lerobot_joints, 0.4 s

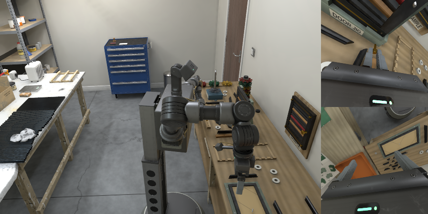R joints -5 140 7 97 -81 49 107, 378 -537 1279, 0 0 -100, 0 100 0, 110. L joints 14 79 -81 128 48 -45 -96, 405 462 865, 80 13 -58, 38 -86 33, 12. Torso joints 767. Base. Camera 266 -1260 2001, -21 84 -49, 98 22 -5
{"right_j1.pos": -5.3, "right_j2.pos": 139.9, "right_j3.pos": 6.9, "right_j4.pos": 97.0, "right_j5.pos": -80.5, "right_j6.pos": 48.9, "right_j7.pos": 106.9, "right_grip.pos": 100, "left_j1.pos": 13.6, "left_j2.pos": 79.4, "left_j3.pos": -80.8, "left_j4.pos": 128.1, "left_j5.pos": 47.7, "left_j6.pos": -45.1, "left_j7.pos": -95.9, "left_grip.pos": 11, "t1.pos": 766.9, "forward.pos": 0.0, "left.pos": 0.0, "turn_left.pos": 0.0}

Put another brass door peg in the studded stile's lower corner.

{"right_j1.pos": -5.4, "right_j2.pos": 139.9, "right_j3.pos": 6.9, "right_j4.pos": 97.0, "right_j5.pos": -80.5, "right_j6.pos": 48.9, "right_j7.pos": 106.9, "right_grip.pos": 100, "left_j1.pos": 14.2, "left_j2.pos": 72.9, "left_j3.pos": -79.1, "left_j4.pos": 123.4, "left_j5.pos": 53.1, "left_j6.pos": -46.6, "left_j7.pos": -118.6, "left_grip.pos": 0, "t1.pos": 767.0, "forward.pos": -0.1, "left.pos": 0.0, "turn_left.pos": 0.0}
